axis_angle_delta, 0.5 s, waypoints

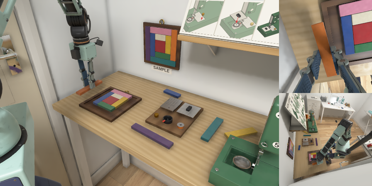R 320 397 839, 0 1 -100, 52 -85 -1, 27. Base. Camera 202 -432 1248, 35 79 -51, 91 -42 -3

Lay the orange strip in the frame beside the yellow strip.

position: 8.7 -11.3 0.2; rotation: -0.02 -0.16 -0.99 2.6; gripper: 2.1
base: 0.0 0.0 0.0
